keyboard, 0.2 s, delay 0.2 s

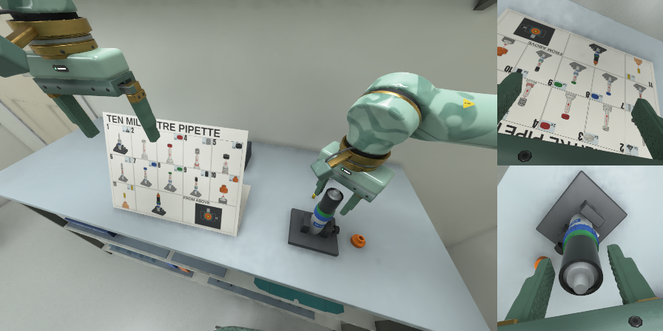R 186 314 210, 0 100 0, -63 0 78, 54. L -228 165 252, 0 100 0, -99 0 11, 110. Base. Camera 485, 0 70 71, 100 0 0

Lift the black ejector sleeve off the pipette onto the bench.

R> s1 x40
